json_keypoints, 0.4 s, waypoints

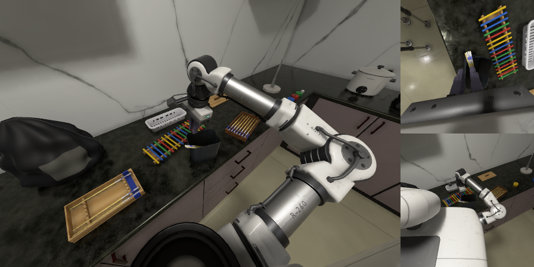R 639 -87 1138, 12 12 -99, 91 38 15, 14. Base. Head -14 43. Camera 251 -20 1478, 71 -17 -68, -24 -97 0
{"arm": {"points": [625.5, -101.7, 1255.8, 623.9, -93.5, 1134.9, 655.0, -80.4, 1140.2]}, "base": [0.0, 0.0, 0.000], "head": [-0.239, 0.749]}

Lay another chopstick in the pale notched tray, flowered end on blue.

{"arm": {"points": [667.1, -152.5, 1194.8, 645.9, -102.7, 1086.3, 676.9, -89.6, 1091.6]}, "base": [0.1, -0.2, 0.000]}
